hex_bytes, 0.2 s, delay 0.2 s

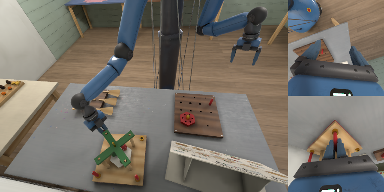R -261 651 319, 26 94 -22, 63 0 77, 13. L 522 488 644, 9 98 -17, 78 -18 -60, 94. Base. Camera 721, -6 76 65, 100 8 0

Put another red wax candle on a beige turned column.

81880384A800800800FFF800800800800800800000800800800
